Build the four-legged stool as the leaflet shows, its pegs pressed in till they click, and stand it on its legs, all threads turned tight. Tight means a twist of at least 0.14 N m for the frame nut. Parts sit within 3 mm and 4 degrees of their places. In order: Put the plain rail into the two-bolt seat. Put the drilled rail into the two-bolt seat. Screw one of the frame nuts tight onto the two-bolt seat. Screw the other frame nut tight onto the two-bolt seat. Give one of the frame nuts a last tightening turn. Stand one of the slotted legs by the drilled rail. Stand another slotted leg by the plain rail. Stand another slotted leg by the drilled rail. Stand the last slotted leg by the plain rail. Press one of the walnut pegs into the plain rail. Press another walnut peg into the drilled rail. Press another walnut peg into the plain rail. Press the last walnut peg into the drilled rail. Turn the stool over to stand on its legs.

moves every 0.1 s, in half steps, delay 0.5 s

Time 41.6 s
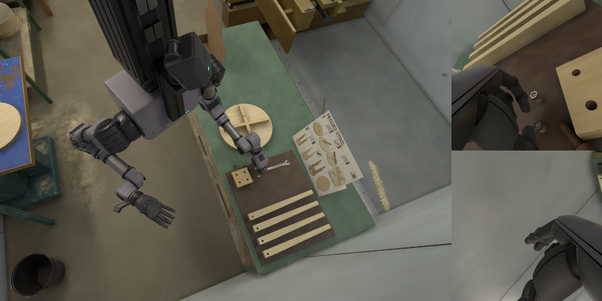C566 R446759299549417473569556453096t515488623i526605624m505606625r484606622l460602603e355772386 L565878392500600500438500578009t516471608i522437609m505457574r489460566l473463560e491797455

hold
Lt500498500i500502500
Lt500494500i500505500
hold
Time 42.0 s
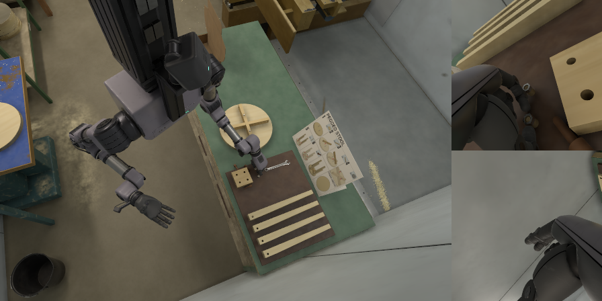C566 R446759299549417473569556453096t515488623i526605624m505606625r484606622l460602603e355772386 L565883392500600500438500579010t516471609i522436609m505457574r489460566l473462560e492797452

Li500505500
Li500505500
Lt500502499i500501499
Lt501498497i500503497m500500498r500500498l500500498
Lt501494496i500505496m500500497r500500497
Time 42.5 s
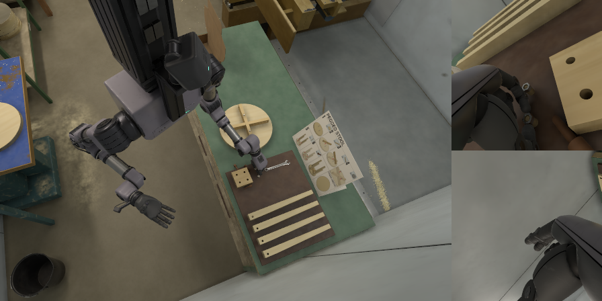C566 R446759299549417473569556453096t515488623i526605624m505606625r484606622l460602603e355772386 L565883392500600500438500579005t516468609i522439610m505457574r489460566l473462560e492797452

Lt501493497i500506497m500500497l500500497
Lt501493498i500507498m500500497r500500497
Lm500500497r500500497l500500498
Lt501493498m500500497l500500498
